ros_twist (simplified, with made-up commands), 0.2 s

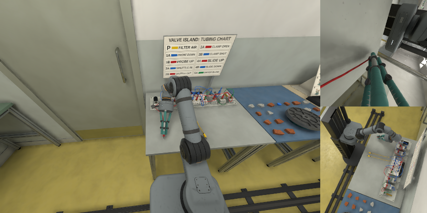R 398 105 39, -79 16 -59, -46 -79 41, 14. Base. Head -5 44. Camera 23 162 636, 72 -6 -69, -9 -100 0

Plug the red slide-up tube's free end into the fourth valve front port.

twist: {linear: {x: 0.015, y: -0.018, z: 0.199}, angular: {x: -0.06, y: -0.34, z: 0.04}}
gripper: {position: 0.001}
cmd_vel: {linear: {x: 0.000, y: 0.000}, angular: {z: 0.00}}
head: {pan: 0.00, tilt: 0.00}
